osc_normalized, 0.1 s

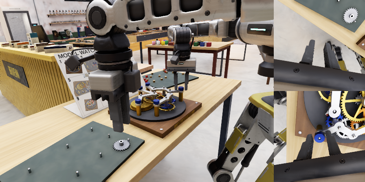R 328 -113 95, 0 0 -100, 95 -30 0, 30. L 548 265 167, 0 0 -100, -40 -92 0, 22. Base. Camera 506 600 363, 1 -93 -36, -100 1 -7

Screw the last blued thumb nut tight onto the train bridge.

[0.000, 0.000, 0.000, 0.000, 0.000, 0.000, 0.99, 0.000, 0.000, 0.000, 0.000, 0.000, 0.000, 0.60, 0.000, 0.000, 0.000]
